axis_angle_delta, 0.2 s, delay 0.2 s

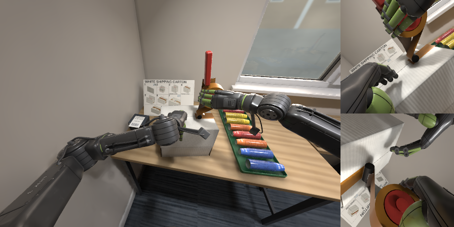R 549 -246 353, 97 -6 -24, 3 99 -12, 96, tips 15 -9 123, 20 111 122, 4 108 125, -12 104 123, -28 101 104. L 471 -95 249, 31 -19 -93, -89 28 -36, 88, tips 15 5 124, 21 -98 125, 4 -99 125, -13 -98 122, -28 -98 105. Base. Head -5 38. Camera 108 -9 618, 79 -6 -61, -8 -100 0

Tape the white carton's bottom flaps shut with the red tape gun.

right position: -0.1 5.7 0.0; rotation: -0.99 0.12 -0.04 9.8; gripper: 8.8; thumb: -0.4 2.1 0.1; index: -0.1 -3.6 0.6; middle: 0.3 -1.4 0.1; ring: 0.2 -0.9 0.2; little: 0.0 0.0 0.0
left position: -0.9 -5.1 -3.1; rotation: -0.53 -0.84 -0.09 29.9; gripper: 8.9; thumb: 0.0 0.0 0.0; index: 0.0 0.0 0.0; middle: 0.0 0.0 0.0; ring: 0.0 0.0 0.0; little: 0.0 0.0 0.0
base: 0.0 0.0 0.0
head: -0.1 0.0
